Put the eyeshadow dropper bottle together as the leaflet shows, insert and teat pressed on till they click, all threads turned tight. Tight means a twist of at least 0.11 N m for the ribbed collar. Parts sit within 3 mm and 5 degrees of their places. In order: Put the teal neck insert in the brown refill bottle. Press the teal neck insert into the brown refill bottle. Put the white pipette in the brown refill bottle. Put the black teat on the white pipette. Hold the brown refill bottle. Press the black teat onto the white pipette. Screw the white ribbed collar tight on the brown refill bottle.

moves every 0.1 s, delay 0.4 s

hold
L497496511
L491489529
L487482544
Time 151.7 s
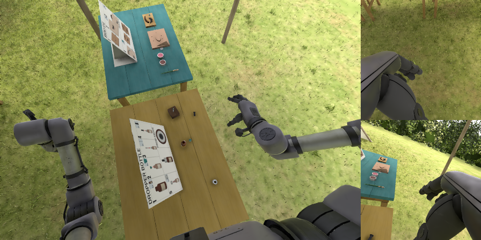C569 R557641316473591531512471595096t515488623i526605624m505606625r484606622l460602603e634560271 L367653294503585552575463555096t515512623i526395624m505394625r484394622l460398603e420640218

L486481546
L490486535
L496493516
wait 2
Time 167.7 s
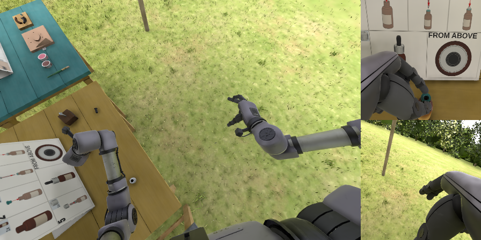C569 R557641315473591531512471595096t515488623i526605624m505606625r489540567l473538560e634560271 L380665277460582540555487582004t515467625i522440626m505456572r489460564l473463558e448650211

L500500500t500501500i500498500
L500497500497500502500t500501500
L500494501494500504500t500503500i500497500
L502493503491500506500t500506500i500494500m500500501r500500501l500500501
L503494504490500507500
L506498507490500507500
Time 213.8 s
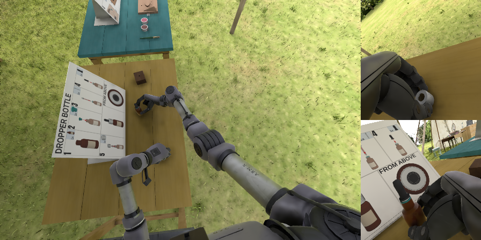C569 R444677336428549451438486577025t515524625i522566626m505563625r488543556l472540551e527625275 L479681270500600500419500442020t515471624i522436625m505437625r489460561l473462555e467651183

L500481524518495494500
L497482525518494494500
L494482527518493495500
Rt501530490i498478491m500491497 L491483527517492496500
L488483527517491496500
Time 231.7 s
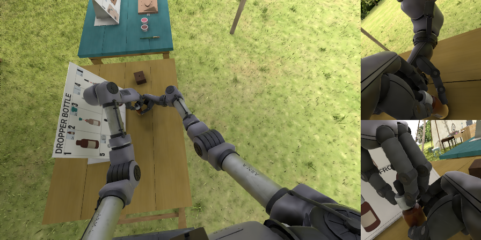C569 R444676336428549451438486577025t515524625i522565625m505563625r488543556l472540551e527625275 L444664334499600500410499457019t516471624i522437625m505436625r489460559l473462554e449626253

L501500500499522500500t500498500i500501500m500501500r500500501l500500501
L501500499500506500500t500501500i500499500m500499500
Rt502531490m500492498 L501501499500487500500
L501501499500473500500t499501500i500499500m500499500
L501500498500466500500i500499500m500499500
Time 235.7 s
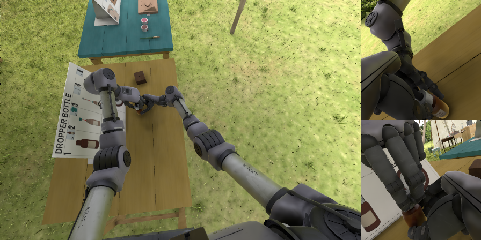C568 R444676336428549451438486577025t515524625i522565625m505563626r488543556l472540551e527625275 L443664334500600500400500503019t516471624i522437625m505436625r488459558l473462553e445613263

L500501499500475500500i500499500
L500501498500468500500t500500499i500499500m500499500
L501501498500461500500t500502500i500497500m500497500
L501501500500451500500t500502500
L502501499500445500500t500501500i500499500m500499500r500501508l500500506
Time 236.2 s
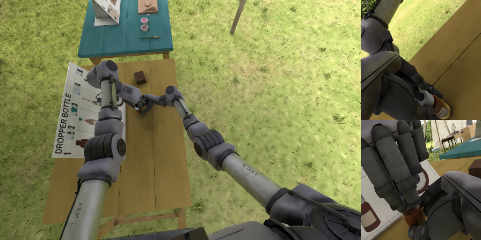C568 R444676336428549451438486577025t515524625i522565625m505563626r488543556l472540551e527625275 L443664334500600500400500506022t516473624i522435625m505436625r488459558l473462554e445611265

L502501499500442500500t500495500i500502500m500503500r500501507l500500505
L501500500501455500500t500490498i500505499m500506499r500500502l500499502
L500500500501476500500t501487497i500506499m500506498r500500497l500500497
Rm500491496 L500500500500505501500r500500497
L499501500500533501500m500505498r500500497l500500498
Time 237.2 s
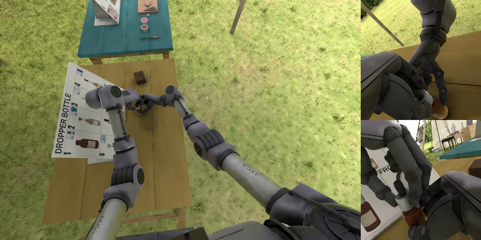C568 R444676336428549451438486577025t515524625i522565625m505563625r488543556l472540551e527625275 L444665334499600500418499442019t516470623i522436624m505436624r489460560l473462555e451630250

L500500500499532500500t500494498i500503499m500503499
L501500499500518500500t500499500i500501500m500501500r500500501l500500501
L501500499500503500500t500501500i500499500m500499500
L501501499500486500500
L501501499500473500500t500501500i500499500m500499500
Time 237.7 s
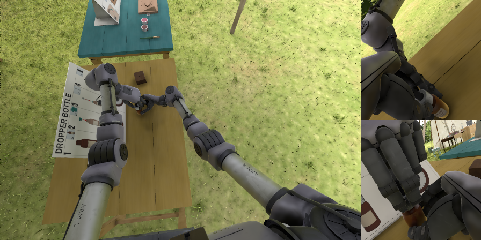C568 R444676336428549451438486577025t515524625i522565625m505563625r488543556l472540551e527625275 L443665334500600500401500516019t516470624i522436624m505436624r488459557l473461552e445606267

L501501498500466500500i500499500m500499500
L501501499500457500500t500502500i500498500m500498500
L501501500500449500500t500498499i500501500m500501500
L502501499500444500500m500501500
L502501499501444500500
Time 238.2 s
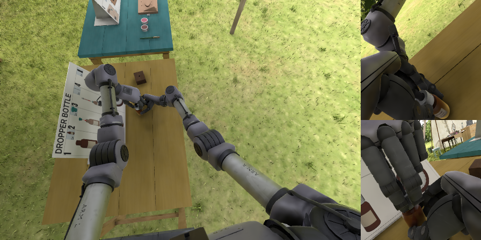C569 R444676336428549451438486577025t515524625i522565625m505563625r488543556l472540551e527625275 L444664334499600500400499490024t516474624i522435625m505435624r488459558l473461553e446617261

L501500499501460500500t500497500
L501500499501482500500
L499500501500496500500t501498500
Lt501498500
Lt501497500
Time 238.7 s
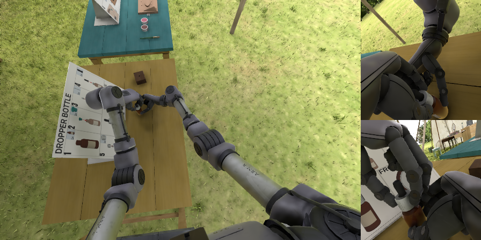C569 R444676336428549451438486577025t515524625i522565625m505563625r488543556l472540551e526624275 L444665334500600500444500417022t516473624i522436625m505435625r488459558l473461553e458635244

L501500499t500500501i500499501m500500501r500501507l500501506
Lt499498500r500501508
L502501499500501500500t500494498i500502499m500502499r500500505l500501504
L501501499500500500500t501488497i500505499m500504498r500499498l500499498
L501500499500500500500t501488497i500505499m500505498r500500497l500500497
L501500499500517500500t501488497m500505498r500500497
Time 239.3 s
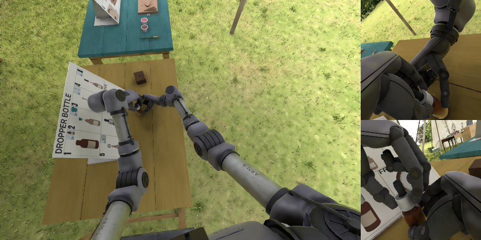C568 R444676336428549451438486577025t515524625i522565625m505563625r488543556l472540551e527625275 L444664334500600500447500415023t516473625i522435625m505435625r489460562l473462556e459635244

L500501500500540500500i500505498m500506498r500500497l500500498
L498501500500554500500l500500498
L499500499500556499500r500499497l500499498
L501500499500550499500t500488497i500504499r500499497l500499498
L500500500499543499500
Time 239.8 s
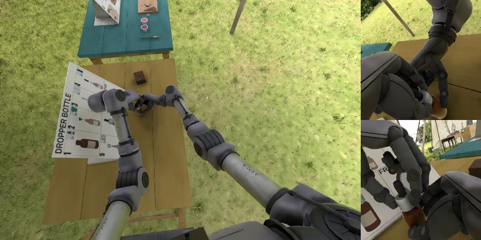C569 R444676336428549451438486577025t515524625i522565625m505563625r488543556l472540551e526625275 L444665334500600500434500425019t515470624i522437625m505436625r489459562l473462556e454632248

L500500500499538500500t500489497r500499498l500499498
L501500499500528500500t500495499i500502500m500502500r500500499l500500499
L502500499500514499500t500501500i500501500m500501500r500500501l500500501
L501500499500496500500i500500499m500500499
L501501499500479500500t500501500i500499500m500499500
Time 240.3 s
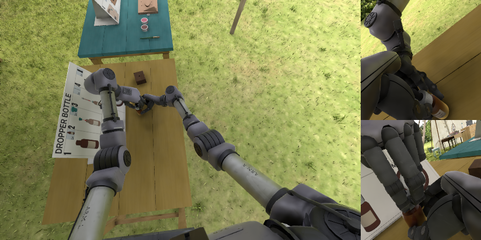C568 R444676336428549451438486577025t515524625i522565625m505563625r488543556l472540551e527625275 L443665334500600500400500504019t516470624i522437625m505436625r488458557l473461553e445610266

L501501498500469500500m500498500
L501501499500462500500t500501500i500498500m500498500
L501501500500453500500t500502500i500497500m500497500
L502502499500446500500t499499500i500499501m500499501r500502508l500502506
L502501499500442500500t500493499i500502500m500502500
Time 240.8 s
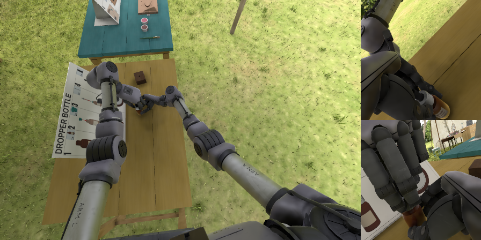C568 R444676336428549451438486577025t515524625i522565625m505563625r488543556l472540551e527625275 L444664334500600500400500503023t516473624i522435625m505435625r488458558l473461553e446615262

L501500500500450500500t501488498i500505499m500505499r500501503l500500502
L501500500501472500500t501486496i500506498m500506497r500500497l500500498
L500500500501498500500t501488497m500505498r500500497
L499501500500528501500i500505499m500506498r500500497l500500498
L499500500500549501500t502489497m500505499r500500497l500500498
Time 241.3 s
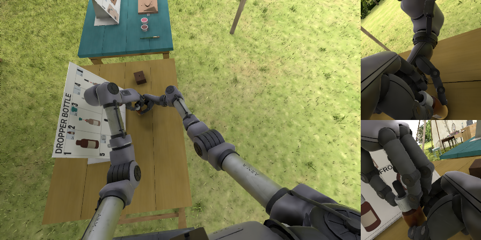C569 R444676336428549451438486577025t515524625i522565625m505563625r488543556l472540551e527624275 L444665334500600499435499424022t515472624i522435625m505434625r489460565l473463558e457634245

L499500500500557500500l500500498
L500500499499554499500r500499497l500499498
L500500499499546499500
Rt501531490m500492498 L501500499499540499500t500489497r500499498l500499498
L501500500500534499500t500492498i500503499m500503499
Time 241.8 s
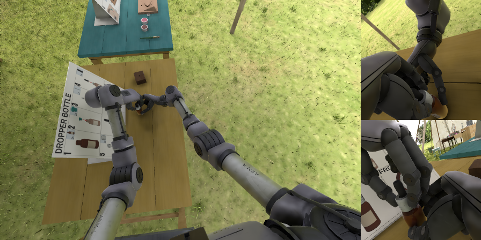C568 R444676336428549451438486577025t515524625i522565625m505563625r488543556l472540551e527625275 L444665334499600500414499448019t515470624i522436625m505436625r489460560l473462555e449627253

L501500499500520500500t500498500i500501500m500501500r500500501l500501500
L501500499500505500500t500501500i500499500m500499500
L501501499500487500500l500500501
L501501499500473500500i500499500m500499500
L501501498500465500500t500500499i500498500m500498500
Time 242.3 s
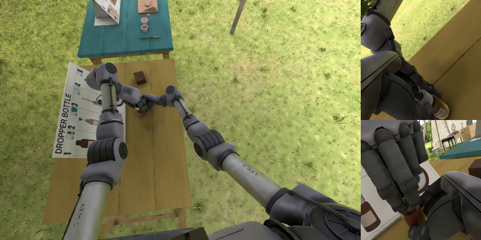C568 R444676336428549451438486577025t515524625i522565625m505563625r488543556l472540551e527625275 L444665334500600500402500520019t516470624i522436625m505436625r488459557l473461552e445605268

L501501499500457500500t500502500i500497500m500496500
L501501500500449500500t500500501i500500501m500501500r500501507l500501507
L502501499500444500500t500498500i500500501m500501500r500501508l500501506
L502500499500443500500t500493498i500503499m500504499r500500505l500500504
L501500500500459500500t501489497i500504498m500504498r500499498l500499498
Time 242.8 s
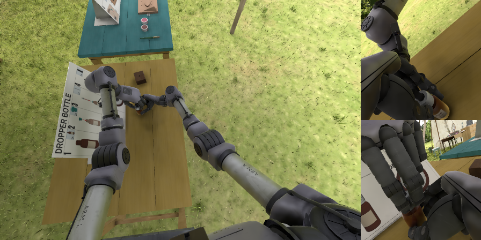C568 R444676336428549451438486577025t514524625i522565625m505563626r488543556l472540551e527625275 L444665334500600500401500483024t515474624i522434625m505434625r488459558l473461553e447622257

L500500500501483500500t501488497i500505498m500505498r500500497
L499500500501510500500r500500497
L499500500500532500500m500505499r500500497l500500498
L499500500500544500500m500506499l500500498
L499500500500546500500t500491498m500505499
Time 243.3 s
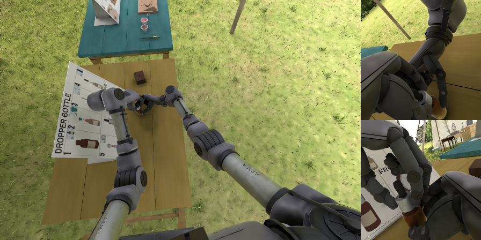C569 R444676336428549451438486577025t514524625i522565625m505563626r488543556l472540551e526624275 L444665334500600499446499416020t515471624i522436624m505435624r489459563l473462557e459635244

L500499499500534499500t500496499i500501500m500502499r500500501l500500501
Lt499500500i500499500m500499500
L501500499500488500500t499501500
L501501499500467500500t499499500i500501500
L501501499500455500500i500501500
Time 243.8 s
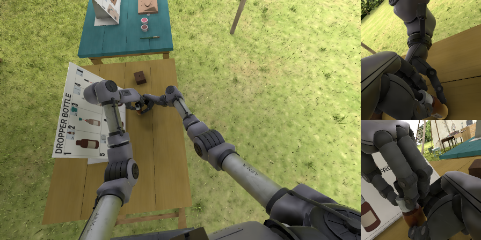C568 R444676336428549451438486577025t514524625i522565625m505563626r488543556l472540551e527625275 L444665334499600500408499461019t516471624i522437624m505436625r489459560l473462555e448625254

L501501500500454500500
L501500500500467500500
Lm500500499
L499500500500496501500t501497499
hold
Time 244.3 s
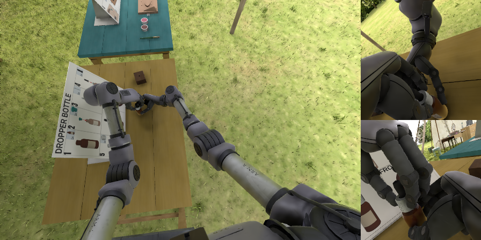C569 R444676336428549451438486577025t514524625i522565625m505563626r488543556l472540551e527624275 L444665334500600500431500428022t515473624i522436624m505435625r489459561l473462556e456634245

L501500500500500500500
hold
Lt499500500i500497501m500499501r500501505l500501504
hold
L500500499500501500500t500493499i500501500m500502500r500500503l500500502
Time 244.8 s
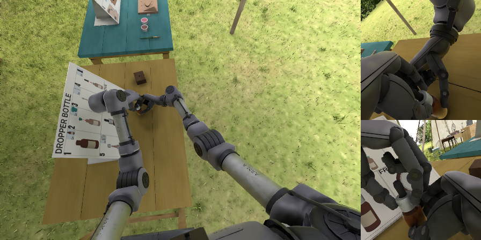C568 R444676336428549451438486577025t514524625i522565625m505563626r488543556l472540551e526625275 L444665334500600500448500415021t515472624i522436624m505435624r489459561l473462556e459635244

L500500499500500500500t501486497i500506499m500505498r500499498l500500498
Rt503530490m500491496 Lt502483495i499508498m500507497r500500497
L501500500500509500500t501488497i500505499m500506498r500500497l500500497
L500500500500523500500t501487496i500506498m500507498r500500497
L499500500500532500500r500500497l500500498
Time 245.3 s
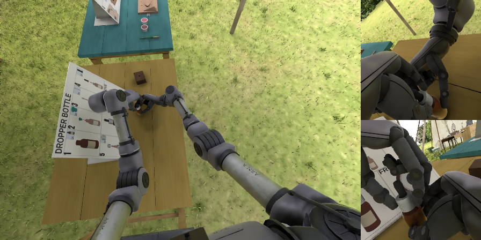C568 R444676336428549451438486577025t514524625i522565625m505563626r488543556l472540551e527625275 L444665334500600500447500415021t515471624i522435625m505434625r489460565l473462559e459635244

L500500499500532500500t500488497m500505499r500500498l500500498
L500500499500523499500t499495499i500502500m500502500r500500501l500500499
L500500500500510499500t499500500i500499501m500499500l500500501
L500500499500492500500t498501500i500498500
L501501499500477500500i500499500m500501500r500500505l500500505
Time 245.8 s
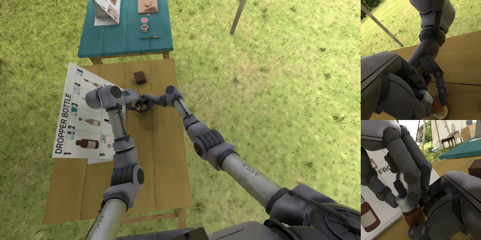C568 R444676336428549451438486577025t515524625i522565625m505563625r488543556l472540551e527625275 L444665334499600500419499441018t517469624i522437624m505436625r489460560l473462555e452630249

L502501500500468500500t497499500
L501501500500468500500t499496499i500501500
L501500500500477500500t501489497i500504499m500504498r500500499l500500499
Lt502483495i499507498m500507497r500500497l500500497
L500501500500508501500t502483495
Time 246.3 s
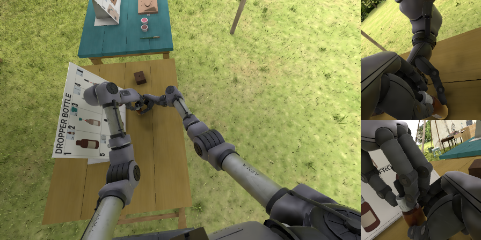C569 R444677336428549451438486577025t515524625i522565625m505563625r488543556l472540551e527624275 L444665334500600500427500432021t516472624i522436625m505435625r489460564l473462558e455633246

L500500499500524500500t502488497i500505499m500505498r500500497l500500498
L499500499500532500500t502489497i500504499r500500497l500500498
L499500499500534500500l500500498
L500500499500535500500t499489497r500500497l500500498
L500500500500535499500t498488497i500505499m500505498l500499498
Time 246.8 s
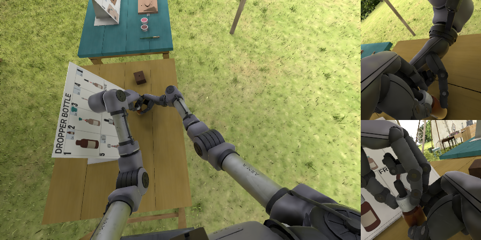C569 R444676336428549451438486577025t515524625i522565625m505563625r488543556l472540551e527625275 L444665334500600500439500420018t515470624i522437625m505436625r489460563l473462557e456633246

L500500500499535499500t497487496i500506498m500506497r500499497l500499498
L500500500499535500500t496485496m500507497l500499498
Rt500530490m500492498 L500500500500534500500r500499498l500499498
L500500500500534500500t495486496r500499499
L501500500500524500500m500509497r500499499l500499499
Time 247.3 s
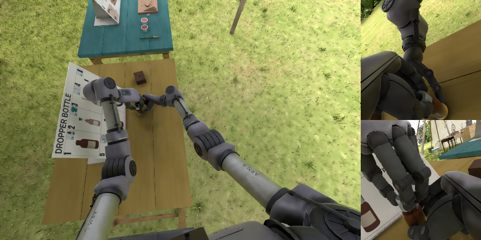C568 R444677336428549451438486577025t516524625i522565625m505563625r488543556l472540551e527625275 L444665334500600500403500476017t518469624i522438625m505436625r488459558l473461553e447622257

L502500500500510500500
L501500499t495491497i500501500m500511496r500499499
hold
Lt495493498i500501500m500509497
Lt498497499m500504499
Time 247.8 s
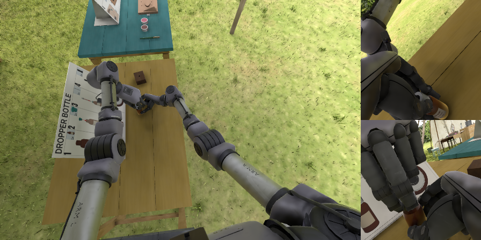C568 R444676337428550451438486577025t516524625i522566625m505563626r488543556l472540551e527625275 L444665334500600500402500521011t518465623i521442623m505434625r488458556l472460551e445605268

L501501500500499500500t501500500i500500499m500499500r500501501
Li500499500
Lt499501500i500498500m500499500
Lm500499500
L500500500t498503500i500497501m500498500
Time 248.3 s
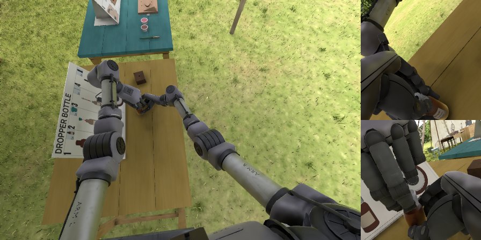C568 R444676337428549451438486577025t515524625i522566625m505564626r488543556l472540551e527624275 L444665334500600500402500521013t519466623i521443623m505433626r488458556l472460551e445605268

L500496500t497509500i501491501m500494500r500500502l500501502
L500491500t496515501i501484502m500491500r500501505l500501504
L501482500t496518500i502480501m500491500r500501505l500501504
L501475500t498512500i501489501m500495500r500501506l500501505
Ri498479492m500490496 L500476500500501500500t499504500i500497500m500499500r500501505l500501504
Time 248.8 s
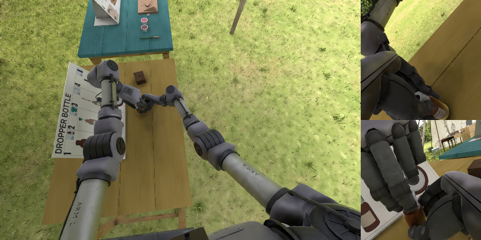C568 R444676336428549451438486577025t515524625i522565625m505564626r488543556l472540551e527625275 L444664334500600500402500521021t518470624i522438624m505430626r488458557l472460552e445605268

L500483499t500499500l500501503
L500491499
Lr500500501l500500501
Lt500499500
hold
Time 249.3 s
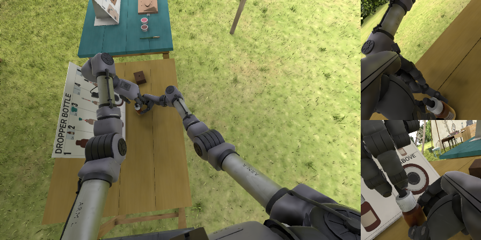C568 R444677336428549451438486577025t515524625i522565625m505563626r488543556l472540551e527625275 L444654334500600500402500522048t515485624i523422625m505422626r489460565l473462558e446606268

L500500499500499500500m500502499
L501500500500484500500t500496500i500504500m500505499
L501501500500465500500t500495500m500505500
L501502498500453500500i500504500
L501501498500451500500t500501500i500499500m500499500
L502505499500460500500t501495500i500502500m500502500r500500499
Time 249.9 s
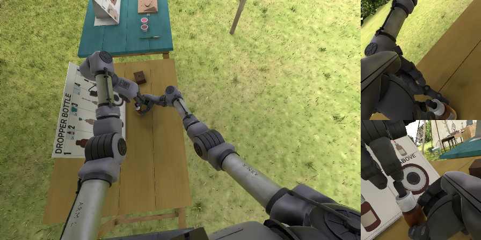C568 R444677336428549451438486577025t515524625i522565625m505563626r488543556l472540551e526625275 L444653334500600500402500520045t515484624i523422625m505424625r489460566l473462559e446609266

L501512500500471500500t500499500m500501500r500500501
L501519500500478500500t500497500i500501500r500501500
L500522500500480500500t500491499i500505500m500505499r500500498l500500498
L501521499500480500500t500500501i500501500m500500501r500500499l500501500
L501517499501480500500t500496500i500502500m500503500
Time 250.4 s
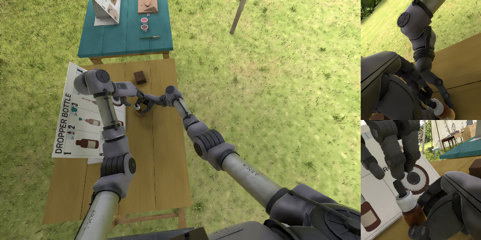C568 R444676336428549451438486577025t515524625i522566625m505564626r488543556l472540551e526624275 L444654334500600500415499447036t515478624i523427625m505428625r489460566l473462559e451628252

L501511499501486500500t500502500m500500501r500500501l500500501
L500507500m500501500r500500501
L500503500500499501500t500494499i500503500m500503499r500499500
Lt501487497i500506499m500506498r500500497l500500498
Lt501483496i499507498m500508497r500500497
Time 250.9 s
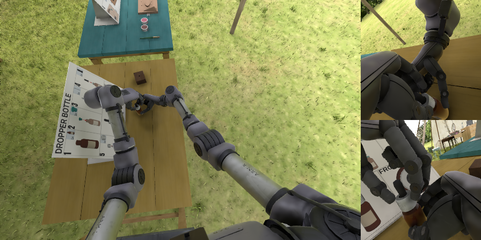C568 R444676336428549451438486577025t515524625i522566625m505564626r488543556l472540551e526624275 L444664334500600500439500421029t515474624i523430625m505431625r489460565l473463559e457634245

L500500500500500500500t500503501i500500501m500499501r500500501l500500501
Li500498501r500500503
L500500501500499500500t500506501i500497501
L499501501t500502500i500501500m500501500
Lt500497500
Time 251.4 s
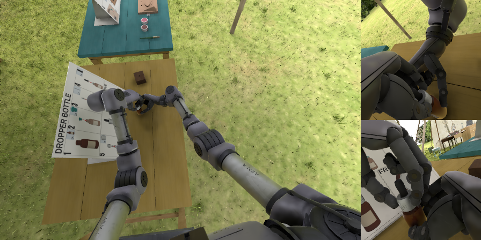C568 R444676336428549451438486577025t515524625i522566625m505564626r488543556l472540551e527625275 L444665334500600500441500419020t515469624i522435624m505434625r489460563l473463558e458634244

Lt500490498i500504499m500504498r500500499l500500499
Lt501483496i499507498m500507497r500500497l500500497
L501500500500501500500t501481494i499508498m500508497
L500500500500512500500t502481494i499508498m500508497r500500497l500500497
L500500500500527500500r500500497l500500498
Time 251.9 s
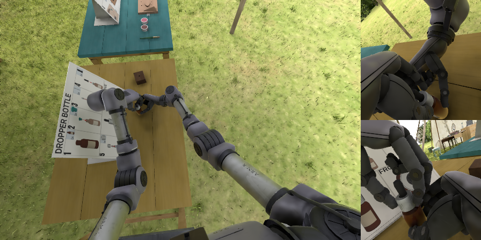C568 R444677336428549451438486577025t515524625i522566625m505564625r488543556l472540551e527625275 L444665335500600500442500418024t515474625i522434625m505434625r489460566l473462560e457634245

L499500500500536499500l500500498
L500500499500539499500t500483495r500500497l500500498
L500499499500539499500t498483495m500506498l500500498
L500500499499538500500t496484494i499509497r500499497l500499498
L500499499499526500500
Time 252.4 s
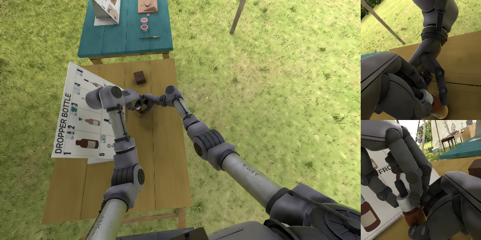C568 R444676336428549451438486577025t515524625i522565625m505563625r488543556l472540551e527625275 L444665335499600500424499435018t517469624i522436625m505437624r489460562l473462556e451630250

L501499499500511499500t494484494i499510497m500505498r500499498l500499498
Rm500493498
Lt493484495r500499498l500499499
Lt495487496i499509498m500504499r500499499l500499499
Lt497494498i500504499m500502499
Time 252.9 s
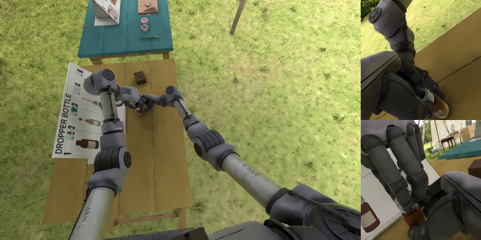C568 R444676336428549451438486577025t515523625i522564625m505562624r488543556l472540551e527625275 L443665334500600500401500487017t520469624i522434625m505438624r488459558l473461553e446618260

L500500499500500501500t500500499i500499500m500499500r500501501l500501501
Lt500501500l500501501
Rt501527492i499483495m500494499 Li500499500m500498500
R501502498t500511498i500493498m500497499 Lt501500500
R501501498500499500500t500499500i500499499m500499499 L501500499t501501500i500498500m500497500
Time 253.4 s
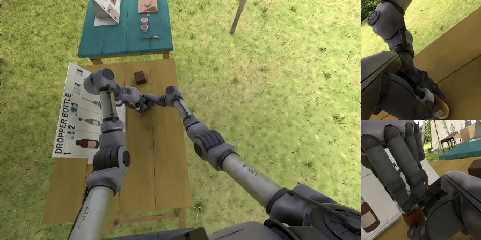C568 R444676336428549451438486577025t515523625i522564625m505562624r488543556l472540551e527625275 L443665334500600500401500487019t520470624i522434625m505438624r488458556l472460551e446618260

Ri500500499m500500499 L501491499t499506500i501494500m500493500r500500502l500500501
R501501499500499500500t500499500 L500480500t497511500i501491500m500489501r500501505l500501504
R500500500t500499500i500501500m500501500 L496472500t496510500i501492500m500490501r500501506l500501505
Rt500498500i500501500m500502500 L490471499500501500500r500501506l500501505
Rt500496499i501506500m500508500r500499502l500499502 L478475497t498503500r500500504l500500504
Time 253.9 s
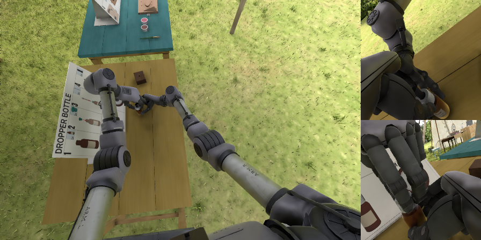C569 R444676336428549451437486577028t515521625i522566625m505564625r488543556l472540551e527625275 L444664334499600500401499487024t520473624i522432625m505435624r488459557l473461552e446618260

Rt500495499i501510500m500511500r500499505l500499504 L466480496m500499500
R504498503t500494499i501512500m500512500r500499505l501498505 L460484496m500499500r500500501
R511496507t500493500i501511501m500511501r500499505l500498505 L459485496r500500501
R516495511500501500500t500496500r500499505l500499505 L472490497
R517494512i500502500r500499504 L488496498t499500500
